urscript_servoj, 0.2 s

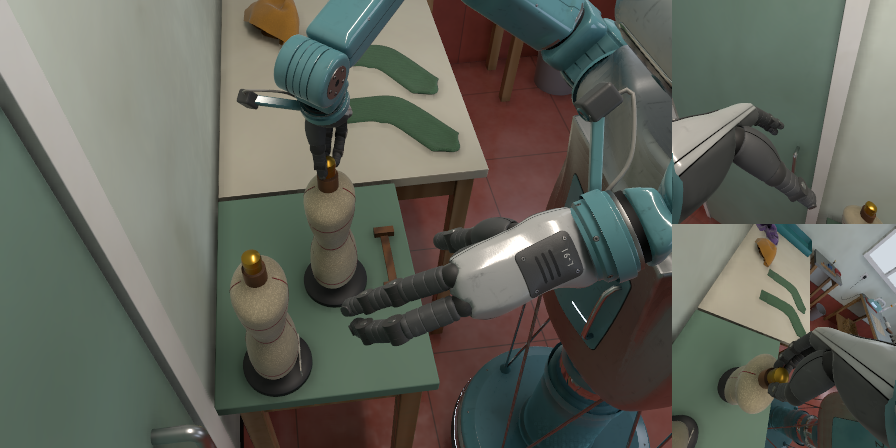R joints 136 17 -122 81 123 -103 165, 498 -165 319, 9 20 -98, -42 -88 -22, 20, tips 15 29 124, 24 63 125, 7 64 125. L joints 18 141 32 124 94 -49 122, 463 202 558, 59 -46 -67, -74 -64 -21, 96, tips 15 12 123, 21 -106 124, 4 -106 125. Torso joints 278. Base. Camera 535 466 967, -4 -62 -78, -99 12 -4
servoj([2.3794, 0.2966, -2.1320, 1.4218, 2.1514, -1.8005, 2.8848]) # right
rq_move(201) # right
set_thumb([0.015, 0.029, 0.124]) # right
set_index([0.024, 0.063, 0.125]) # right
set_middle([0.007, 0.064, 0.125]) # right
servoj([0.3179, 2.4583, 0.5645, 2.1675, 1.6445, -0.8592, 2.1358]) # left
rq_move(0) # left
set_thumb([0.015, 0.012, 0.123]) # left
set_index([0.021, -0.106, 0.124]) # left
set_middle([0.004, -0.106, 0.125]) # left
set_torso([0.278])
set_base([0.000, 0.000, 0.0000])

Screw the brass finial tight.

servoj([2.3814, 0.3095, -2.1164, 1.4533, 2.1040, -1.7902, 2.7964]) # right
rq_move(198) # right
set_thumb([0.015, 0.028, 0.124]) # right
set_index([0.024, 0.064, 0.125]) # right
set_middle([0.007, 0.065, 0.125]) # right
set_base([0.000, 0.000, -0.0001])
